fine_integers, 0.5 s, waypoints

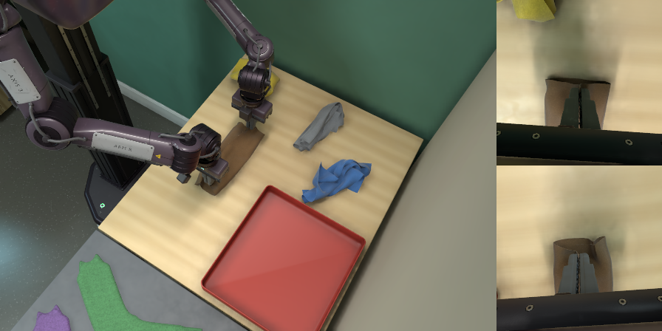R 421 -74 840, 0 0 -100, -100 1 0, 2. L 423 148 845, 0 0 -100, 100 0 0, 2. Base. Camera 799 -510 1957, -24 42 -88, 85 53 2
42137,-7351,83961,22154,-22271,-31,209,42335,14846,84482,-22241,-22156,2,172,0,0,0

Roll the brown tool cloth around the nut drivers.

42641,-7392,85067,22165,-22285,-15,47,42950,14948,85071,-22300,-22207,49,36,-11,-8,1
